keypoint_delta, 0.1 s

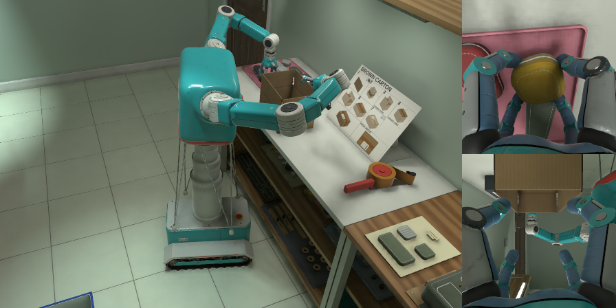R 363 831 1526, -25 58 77, -80 -58 17, 85, tips 0 -49 123, 49 0 123, 0 49 123, -49 0 123. L 233 1064 2071, 0 100 0, -46 0 -89, 54, tips 0 35 123, 36 0 123, 0 -32 123, -32 0 123. Base. Camera 1112, 1 61 79, 100 -2 0

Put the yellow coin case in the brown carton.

R500500500503502499496497501t500500500i500500500m500500500r500500500 L500486500506501513492501487t500482494i477501493m501520493r518501494 B500500500
